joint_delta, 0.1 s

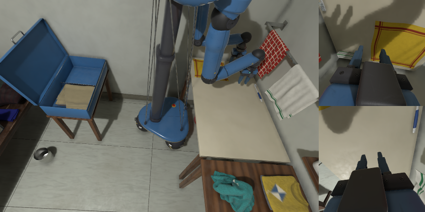R joints -19 6 111 -3 -111 -64, 456 -95 451, 10 -2 -99, 99 -13 11, 34. L joints -14 3 111 -5 -106 -84, 465 137 435, 14 5 -99, -98 13 -14, 50. Torso joints 758. Base. Camera -217 -904 1215, 8 58 -81, 99 1 10

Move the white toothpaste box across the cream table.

R502497505501500498500 L496499503498499503500 B509509495
